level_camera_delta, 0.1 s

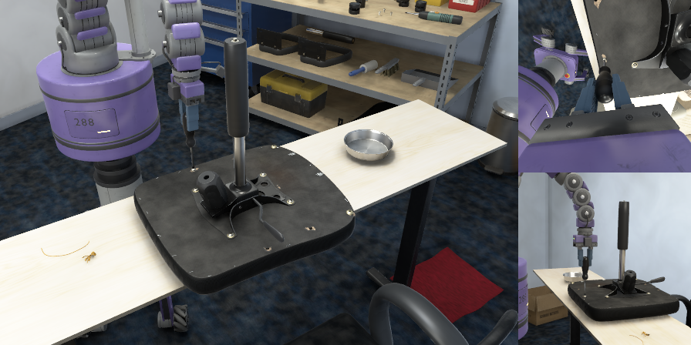R -186 616 1131, -3 100 -2, 51 0 -86, 29. Base. Camera 826, -1 57 82, 100 1 0

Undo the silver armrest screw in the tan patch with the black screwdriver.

R498510501501487500471 B500500500
